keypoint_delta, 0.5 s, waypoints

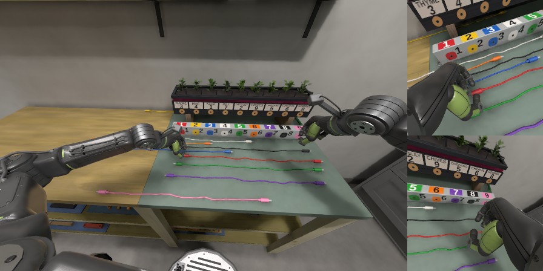R 349 346 357, -23 97 12, 51 1 86, 8, tips 17 30 106, 18 64 107, 6 44 74, -10 40 66, -22 39 60. L -84 466 393, 43 90 -11, -5 -10 -99, 8, tips 17 -30 106, 18 -64 107, 6 -43 74, -10 -40 66, -21 -39 60. Base. Camera 505, 0 68 74, 100 0 0

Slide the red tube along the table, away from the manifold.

R499500500498499496503499504t500499500i500500500m500500500r500501500l500500500 L498510500500500495501500504t500500500i500500500m500500500r500500500l500500500 B500500500
